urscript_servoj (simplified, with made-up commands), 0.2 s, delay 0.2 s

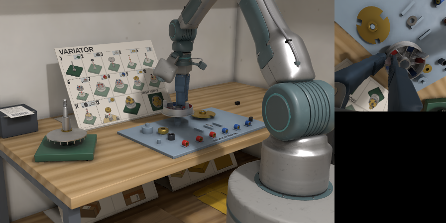R joints 19 35 91 0 54 -49, 596 -193 82, 0 0 -100, -49 87 0, 12. Torso joints 107. Base. Camera -404 795 460, 71 -65 -28, -68 -74 1
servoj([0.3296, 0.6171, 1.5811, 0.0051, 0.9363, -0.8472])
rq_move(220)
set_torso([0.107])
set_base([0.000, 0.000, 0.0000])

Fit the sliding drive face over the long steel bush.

servoj([0.2156, 0.5386, 1.5683, 0.0102, 1.0315, -0.7169])
rq_move(255)
